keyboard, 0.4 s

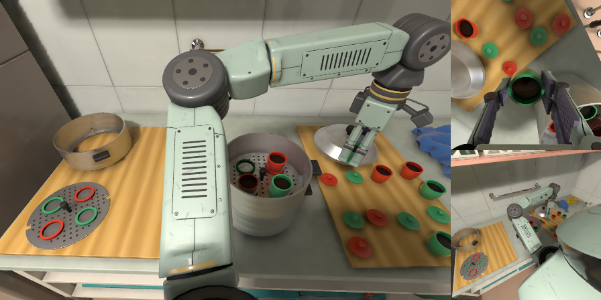R 310 357 373, 0 100 0, -64 0 -77, 49. Base. Camera 560, 0 69 72, 100 0 0

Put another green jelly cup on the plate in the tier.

> a83 r24 w11 x6
